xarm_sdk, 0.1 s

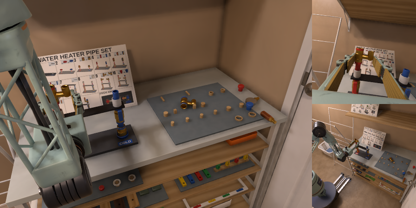R 818 281 246, 70 71 1, 71 -70 -1, 71. Base. Camera 386 -260 623, 75 35 -55, 40 -92 -4
arm.set_servo_cartesian([817.7, 280.8, 246.1, -45.1, -89.0, -89.6])
arm.set_gripper_position(345)
base.move(0.0, 0.0, 0.0)

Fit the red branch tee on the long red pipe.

arm.set_servo_cartesian([818.0, 279.7, 243.1, -60.1, -89.4, -74.5])
arm.set_gripper_position(297)
base.move(0.1, 0.1, 0.0)
